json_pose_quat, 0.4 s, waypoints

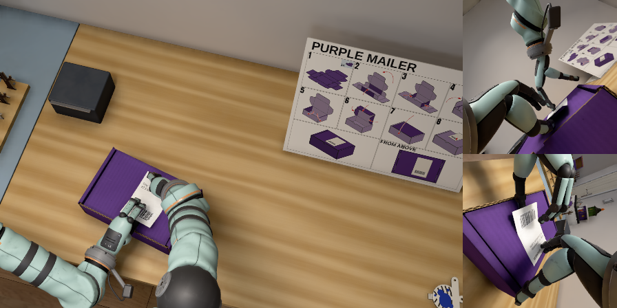R 603 -67 93, 41 -14 -90, 12 99 -10, 81, tips 13 -11 103, 18 91 103, 4 90 105. L 523 -18 103, 77 -4 -64, -64 4 -77, 29, tips 13 -15 103, 18 -56 105, 4 -57 105. Base. Camera 236 -365 1346, 36 16 -92, 38 -92 -1
{"right": {"position": [0.603, -0.067, 0.093], "rotation": [0.216, 0.049, 0.973, -0.061], "gripper": 0.081, "thumb": [0.013, -0.011, 0.103], "index": [0.018, 0.091, 0.103], "middle": [0.004, 0.090, 0.105]}, "left": {"position": [0.523, -0.018, 0.103], "rotation": [0.293, -0.623, 0.658, -0.306], "gripper": 0.029, "thumb": [0.013, -0.015, 0.103], "index": [0.018, -0.056, 0.105], "middle": [0.004, -0.057, 0.105]}, "base": [0.000, 0.000, 0.000]}

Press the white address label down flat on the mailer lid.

{"right": {"position": [0.603, -0.067, 0.090], "rotation": [0.215, 0.049, 0.973, -0.068], "index": [0.020, 0.089, 0.105], "middle": [0.004, 0.089, 0.105]}, "left": {"position": [0.505, -0.016, 0.106], "rotation": [0.293, -0.623, 0.658, -0.305], "gripper": 0.022, "thumb": [0.013, -0.022, 0.105]}}
